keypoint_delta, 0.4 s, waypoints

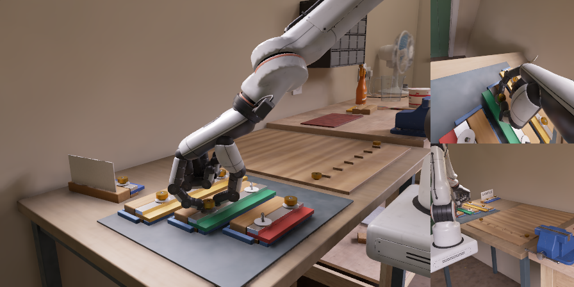R -24 281 642, 1 100 0, -97 1 22, 2, tips 13 49 155, 35 81 157, 9 63 99, -14 58 88, -31 58 79. Camera 317, -1 24 97, 100 4 0

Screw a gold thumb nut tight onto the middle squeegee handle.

R500500500496501502505501500t512504497i491496497m500500500r500500499l500500500
